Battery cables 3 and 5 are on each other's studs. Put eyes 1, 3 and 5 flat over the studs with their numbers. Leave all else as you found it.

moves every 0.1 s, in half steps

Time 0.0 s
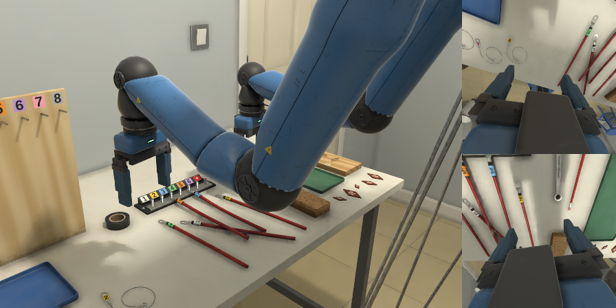C522 R512617521500600500558500581094e575567472 L457600437500600500559500581094e513567386

R500500500500500500493
R487492498501502502500 L498490501505500506500
R468482491504504505479 L497474503512500514500
R444470484508504509500 L498468501513500515500
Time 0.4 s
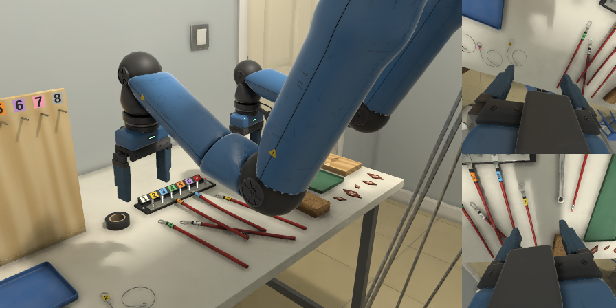C522 R508615520498600502560500580073e573566472 L456597438494600505559499581094e514568385

R425460480509506513482 L498470501510500512500
R411454476510508515500 L498482501
R405452476512510514485 L498494501501500502500
R404450477512510514500 L498498501
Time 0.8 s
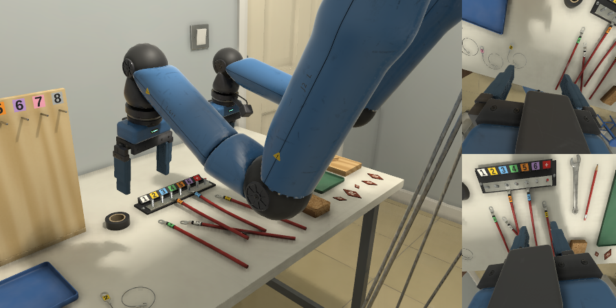C522 R488605515488599511565499576044e565563471 L456593438490599509559499581094e516568384

R404450477510510515487
R410452478512508514500
R417454477512508514495
R433462481510506512500
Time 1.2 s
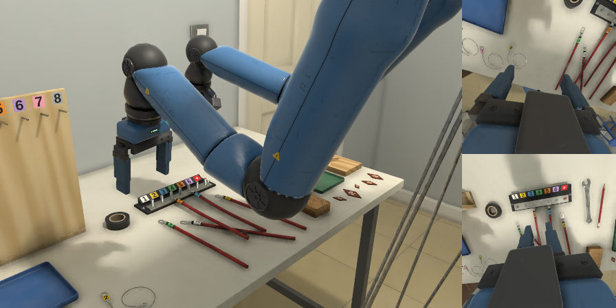C522 R469594510479596520570500571027e554557469 L456593438490599509559499581094e516568384

R453474488507504508500
R475486495504502505500
R492494499
R500498500
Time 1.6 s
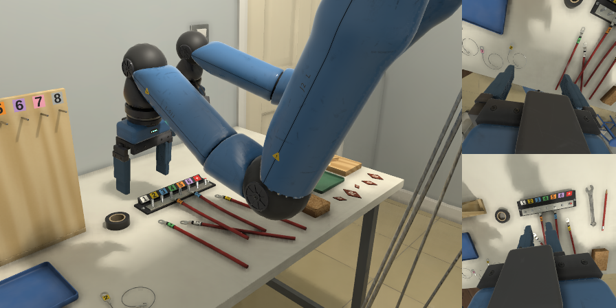C522 R464592509477595523571500570027e550555468 L456593438490599509559499581094e516568384

hold
hold
hold
hold
R500508500e500508500 L500508500e502508499
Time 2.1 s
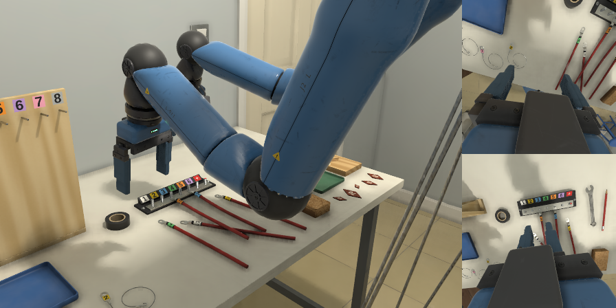C522 R464592509477594523571500571027e550555468 L456594438490599509559499581094e516568384

R500520500e500520500 L500520500e502520499
R500532500e500532500 L502530499e500534500
R500540500e500540500 L500540500e502540499
R500550500e502542499 L500550500e503544497
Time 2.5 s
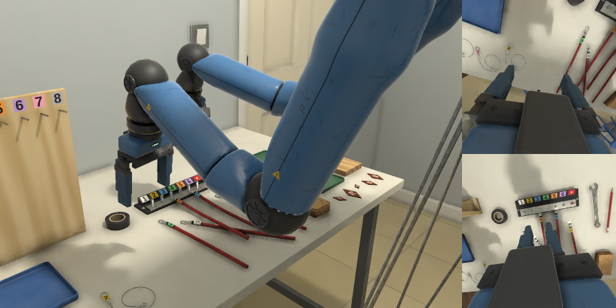C522 R464600509477594523571500571027e550561468 L456602438490599509559499581094e516575384

R500550500e503542500 L500550500e503542497
R502542499e500540500 L500542500e502542499
R502538499e500540500 L500538500e500540500
R500540500e500540500 L500538500e502540499
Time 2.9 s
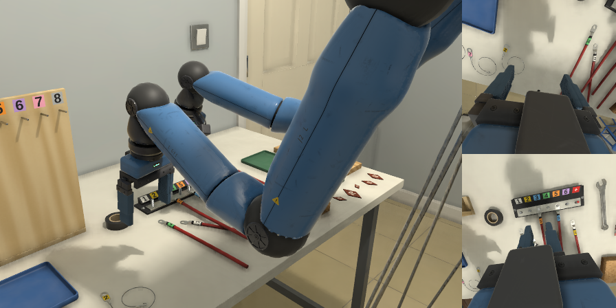C522 R464610509477595523571500570027e551570468 L456611438490599509559499581094e516584383

R500538500e500540500 L500538500e500540500
R500536500e500540500 L500538500e500540500
R500538500e500540500 L500538500e500540500
R500538500e500540500 L502538499e500540500
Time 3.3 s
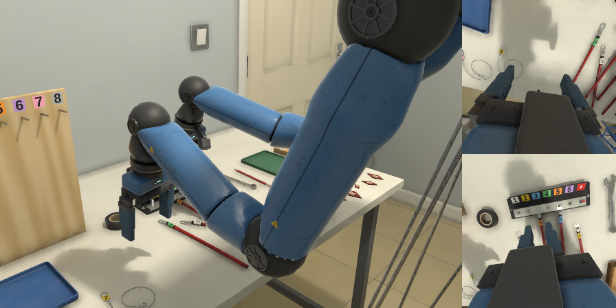C522 R464619509477594523571500571027e551579468 L456620438490599509559499581094e516593383

R503538500e500540500 L502540499e502542499
R502538499e500540500 L500540500e500540500
R500540500e500540500 L500538500e500540500
R500540500e500540500 L500538500e500540500
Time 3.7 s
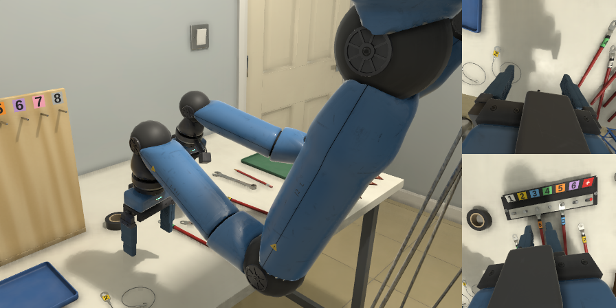C522 R464628509477594523571500571027e551588468 L456629438490599509559499581094e516602383

R500534500e498540501 L500534500e498540501
R500522500e498536501 L500524500e497536503
R500510500 Le497520503
hold
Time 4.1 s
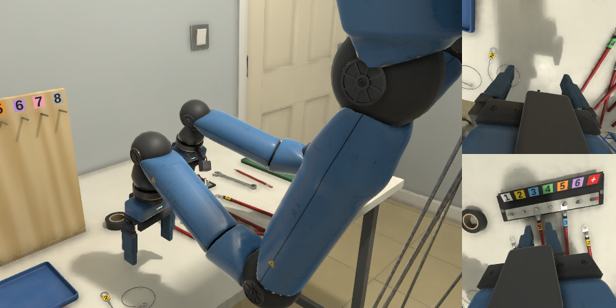C522 R464632509477594523571500571027e550595468 L456633438490599509559499581094e516609384

hold
hold
hold
R500520500497500497497 L500502500
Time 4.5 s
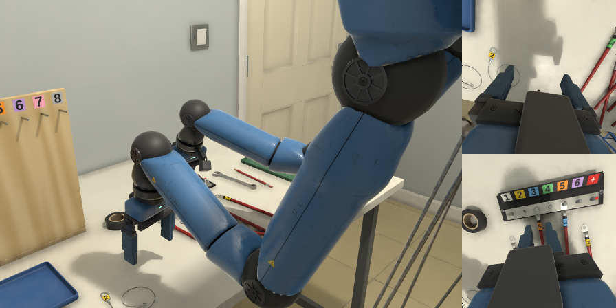C522 R464632509477595523571500571027e550595468 L456633438490599509559499581094e516608384

R500538500496500495494
R500542500496502498500
R500538497496502498500
R502532499
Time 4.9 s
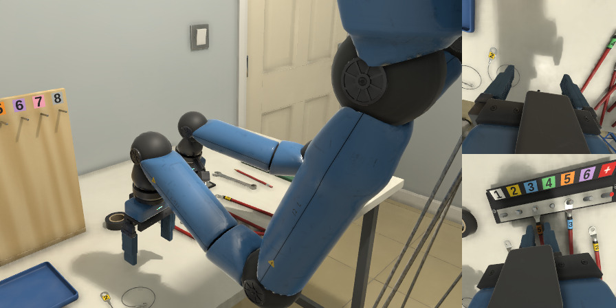C522 R464641509480596520572500570021e550594469 L456633438490599509559499581094e516608384

R500524500
R502514499
hold
R500500500
R500500500500500500479
hold
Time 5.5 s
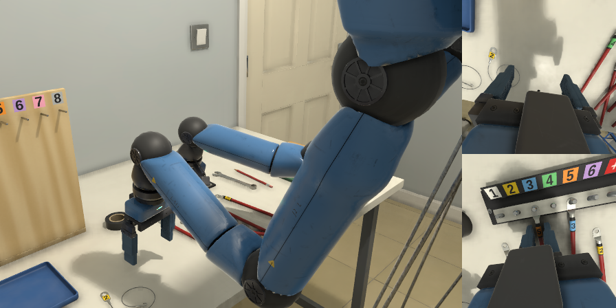C522 R464644509480596520572500570021e550595469 L456633438490599509559499581094e516608384

hold
hold
hold
hold
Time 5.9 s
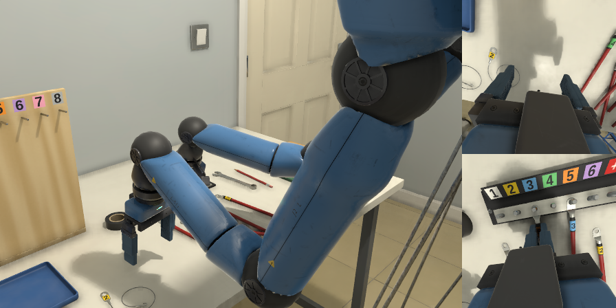C522 R464644509480596520572500570009e550595469 L456633438490599509559499581094e516608384

hold
hold
R500492500
R500486500
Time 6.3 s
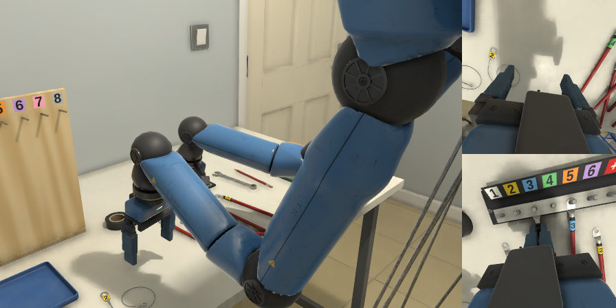C522 R464644509480596520572500570009e550595469 L456633438490599509559499581094e516608384

R500482500
R500480500499500498500 L503498503500500500493
R500480500 L510500518501496502500
R500478500 L518500540503492503479
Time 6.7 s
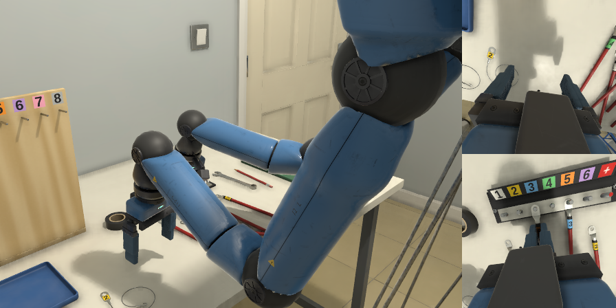C522 R464639509481596520572500570009e549594469 L457633440489599509558499582090e516608384

R501464502 L528500563503488503500
R504448505 L535500581502484506483
R518436518 L540502590504482507500
R536434535 L540500592504482507485
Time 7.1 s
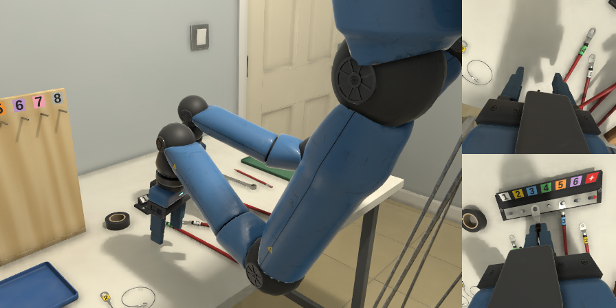C522 R465629511480596520571500570009e549593470 L464634456484598510548499588059e518607392

R557456554 L540500592502482506500
R570480569 L540500592502482506487
R575492575 L539500588502482506500
R576492577 L535500578502484506496
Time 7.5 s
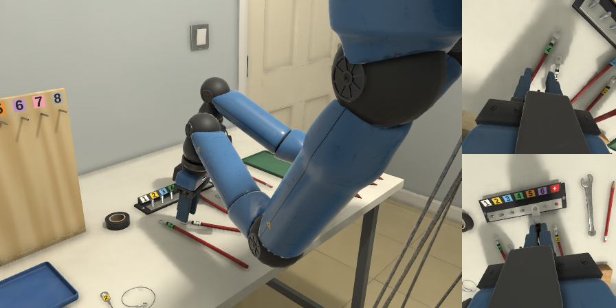C522 R479622525480596520571500570009e555596476 L472634476478597508535500594032e519602404

R577492574 L525500557502488506500
R575490572 L517498535503492503500
R574492574 L509498516
R574492574
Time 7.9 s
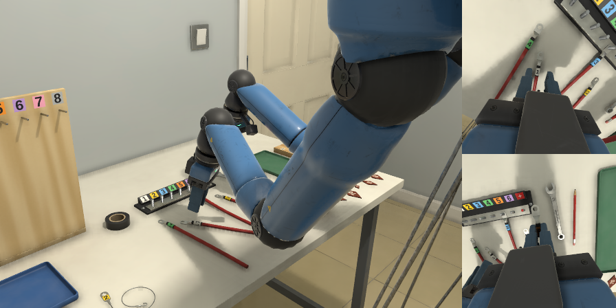C522 R496621541480596520571500570009e563598483 L477634485475597507529500596028e521598410

R571492571 L500500500
R565492563
R546492547
R529494531
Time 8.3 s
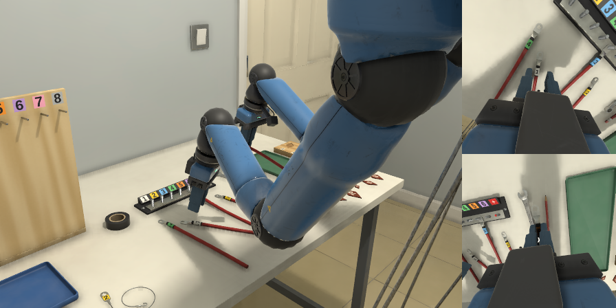C522 R509619554480596519571500570009e569598489 L477634485475597508529500596028e521598409

R515498514
hold
hold
hold
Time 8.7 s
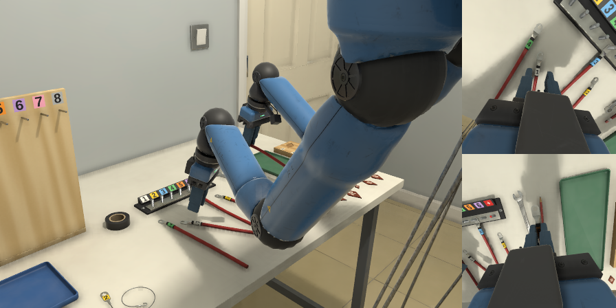C522 R512619556481596520571500570009e569598490 L477634485475597508529500596028e521598409

hold
L500518500500500500496
L500538500500500500494
L500544497
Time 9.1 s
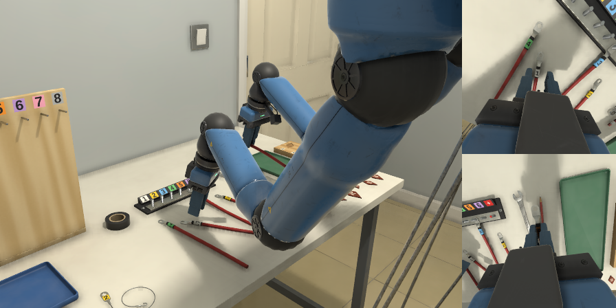C522 R512619556481596520572500570009e569598490 L477637485475597508529500596028e521599409

L499538498500502500500
L500530500
L500524500
L502514499
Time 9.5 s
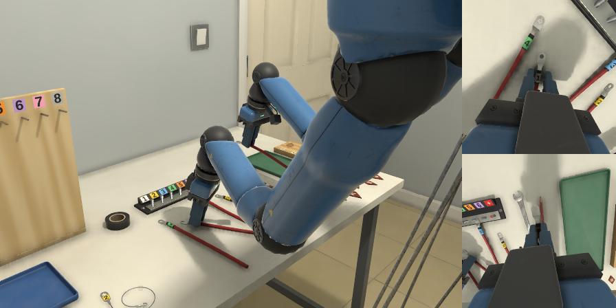C522 R512619556481596520572500570009e569598490 L476646485475597508530500595022e521600408

hold
hold
L500498500500500500479
hold
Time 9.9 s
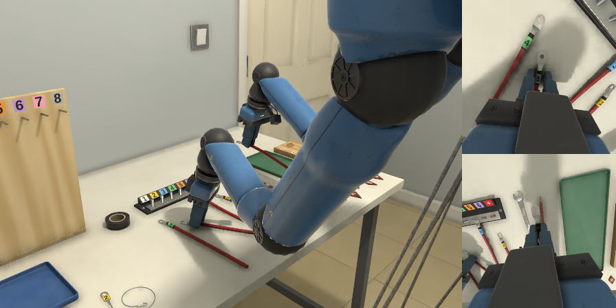C522 R512619556481596520572500570009e569598490 L477646485475597508530500595022e521600407

hold
hold
hold
hold
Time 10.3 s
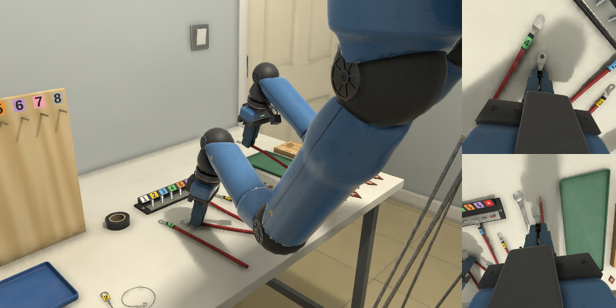C522 R512619556481596520572500570009e569598490 L477646485475597508530500595009e521600407

hold
hold
L500476500
L500448500
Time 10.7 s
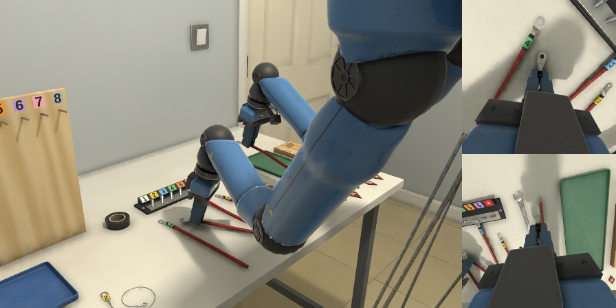C522 R512619556481596520572500570009e569598490 L476643485475597508530500595009e521600408

L500422500
L494412502500502500500
L466430519500518500500
L433458536500536500500
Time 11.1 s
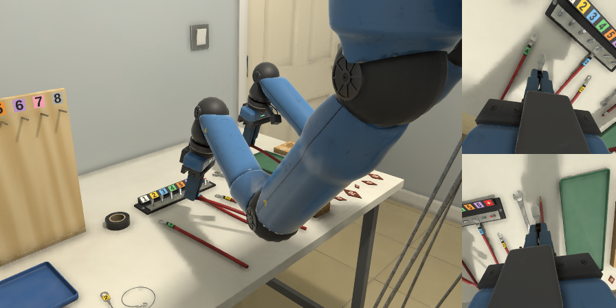C522 R512619556481596520572500570009e569598490 L474628487476596510535500594009e518596412

L414480545500546500500
L411496547503548503500
L428510539504540505500
L451522526505528506500
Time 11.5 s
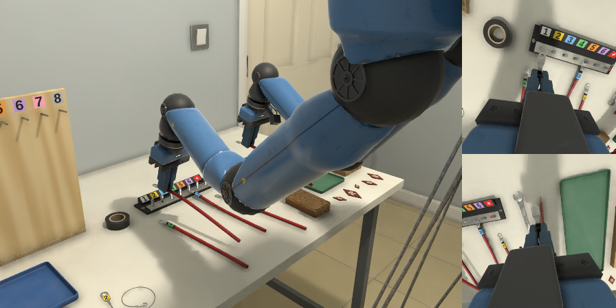C522 R511619556481596520572500570009e569598490 L454627497479596518566500576009e508587418

L476534512508516509500
L493544504509506511500
L500544500511500509500
L503538500509500508500
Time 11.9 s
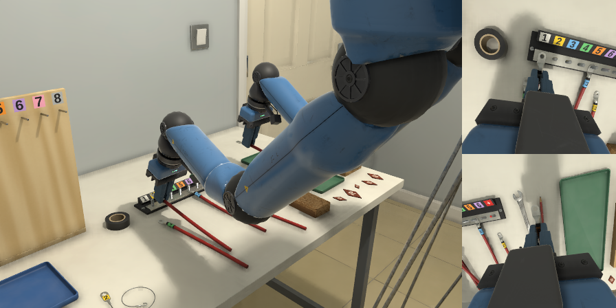C522 R512619556481596520572500570009e569598490 L452635498474593525569500573009e508590415

L503522500
hold
hold
L500504497
L500508497
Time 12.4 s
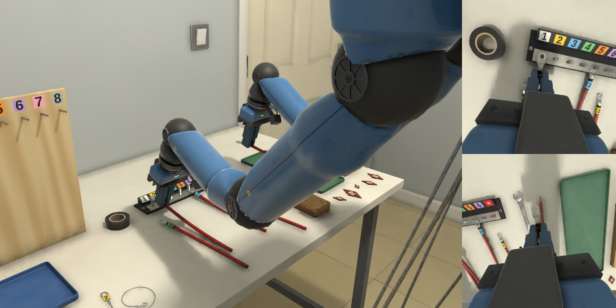C522 R512619556481596520572500570009e569598490 L453639498472592527569500572009e510591414

L499508498
L497506500
L497502503
L497502503
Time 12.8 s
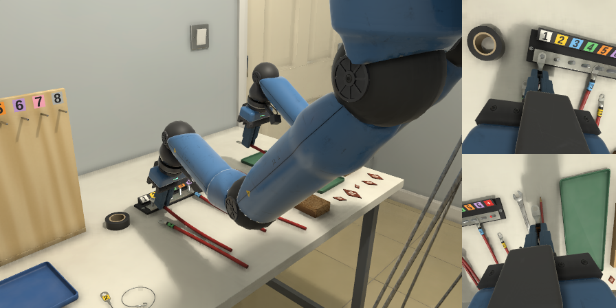C522 R512619556481596520572500570009e569598490 L452640498472592527569499572009e509591414

L498502501497498497500
L499500498496498495500
L499500498492500494500
L499500498492500494500
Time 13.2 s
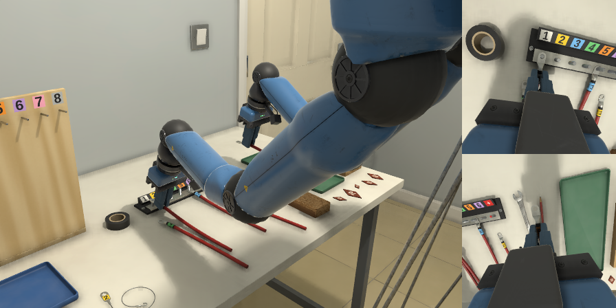C522 R512619556481596520572500570009e569598490 L452640498475594524569500572009e508589416

hold
L502502499499500498500
hold
hold
hold
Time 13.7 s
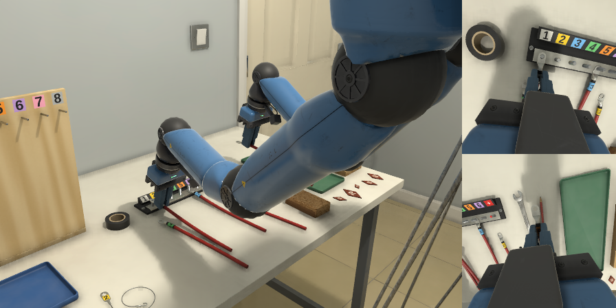C522 R512619556481596520571500570009e569598490 L452640498477595522569500572009e507588417

hold
L499502498502500493500
L499502498505500490500
L500500500506500489500
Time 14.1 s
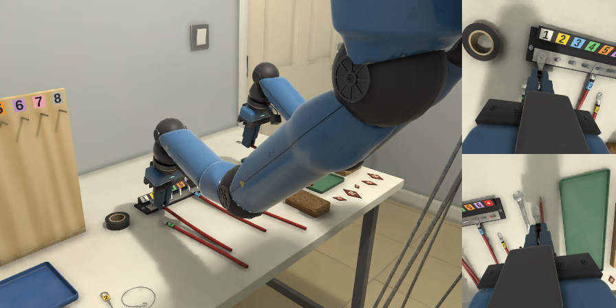C522 R512619556481596520572500570009e569598490 L452641498481595525569495572009e506587416

L500498500506500489500
L502496499506500489500
L502496499506500489500
L502498499505500493500
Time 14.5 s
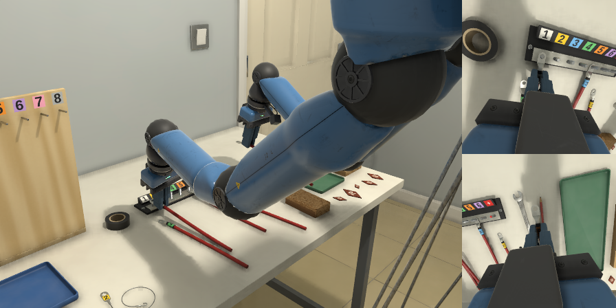C522 R512619556481596520572500570009e569598490 L452640498488595529568486572009e504587415

hold
hold
L502506499501500502500
L502512499
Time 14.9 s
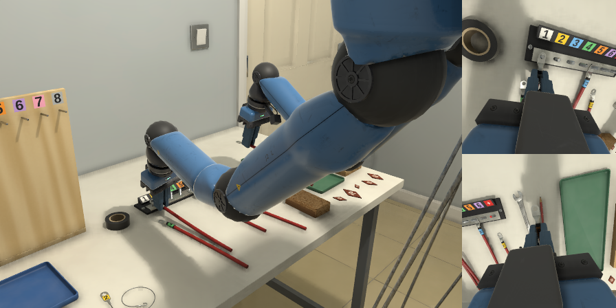C522 R512619556481596520572500570009e569598490 L452641498488594531568485572009e504588415

L502516499503500503500
L502514499
L502508499501500502500
hold
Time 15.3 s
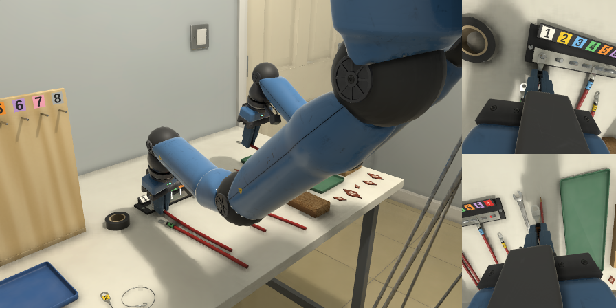C522 R512619556481596520572500570009e569598490 L452644498487594532568485571009e505589413

hold
hold
L502500499500500500512
hold
hold
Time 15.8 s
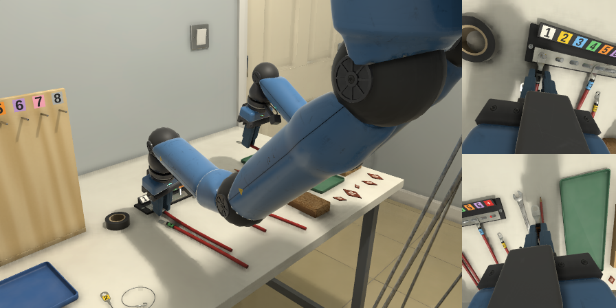C522 R512619556481596520572500570009e569598490 L452644498487594532568485571021e505590413

hold
hold
hold
L497476497
L497452497
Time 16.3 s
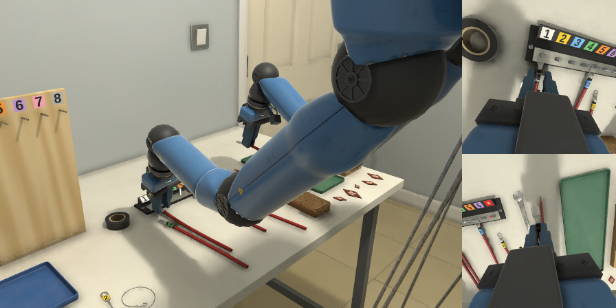C522 R512619556481596520572500570009e569598490 L452640498487594532568485571021e505590413

L509438508500502500500
L528440526502502499504
L549464550503502500500
L566490567503502500506
